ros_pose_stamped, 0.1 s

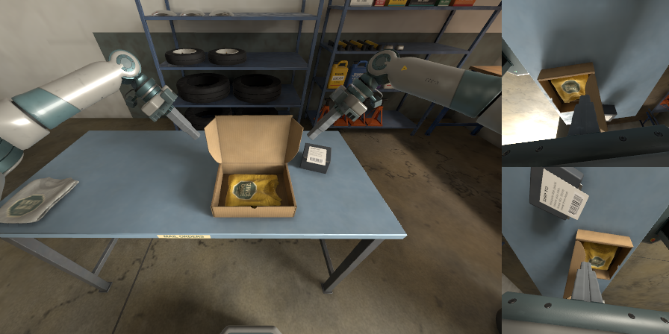R 689 -213 231, -1 57 -82, -100 -1 0, 0. L 687 195 231, 0 -57 -82, 100 0 0, 0. Base. Head 0 42. Camera 140 0 578, 74 0 -67, 0 -100 0
right_pose: {position: {x: 0.6887, y: -0.2127, z: 0.2314}, orientation: {x: -0.676, y: 0.673, z: 0.215, w: 0.210}}
right_gripper: {position: 0.0000}
left_pose: {position: {x: 0.6873, y: 0.1950, z: 0.2314}, orientation: {x: 0.673, y: 0.676, z: -0.212, w: 0.213}}
left_gripper: {position: 0.0000}
base: {forward: 0.0000, left: 0.0000, turn_left: 0.000}
head: {pan: 0.001, tilt: 0.733}

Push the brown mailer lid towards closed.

right_pose: {position: {x: 0.6889, y: -0.2109, z: 0.2314}, orientation: {x: -0.676, y: 0.673, z: 0.215, w: 0.210}}
right_gripper: {position: 0.0001}
left_pose: {position: {x: 0.6875, y: 0.1928, z: 0.2315}, orientation: {x: 0.673, y: 0.676, z: -0.212, w: 0.213}}
left_gripper: {position: 0.0001}
base: {forward: 0.0000, left: 0.0001, turn_left: 0.000}
